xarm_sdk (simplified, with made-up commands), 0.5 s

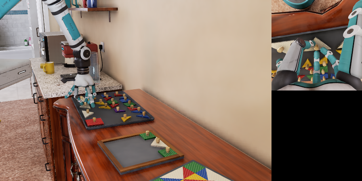R 316 418 31, -1 0 -100, 51 86 -1, 23, tips 0 -19 146, 111 -36 131, 12 16 147, -12 16 147, -113 -37 129. Camera 875 -911 499, -21 94 -28, 98 21 -1
arm.set_servo_cartesian([315.8, 418.4, 31.2, -179.7, -0.2, 149.2])
arm.set_gripper_position(125)
arm.move_thumb(0.0, -19.1, 146.5)
arm.move_index(110.5, -36.0, 131.4)
arm.move_middle(11.6, 16.1, 146.8)
arm.move_ring(-11.8, 15.9, 146.8)
arm.move_little(-112.6, -36.5, 129.4)

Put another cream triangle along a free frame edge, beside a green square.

arm.set_servo_cartesian([315.8, 417.8, 27.5, -179.7, -0.2, 149.2])
arm.set_gripper_position(0)
arm.move_thumb(0.0, -9.6, 146.6)
arm.move_index(112.7, -36.1, 129.1)
arm.move_middle(5.2, 7.3, 146.6)
arm.move_ring(-5.5, 7.7, 146.5)
arm.move_little(-112.0, -36.2, 130.3)
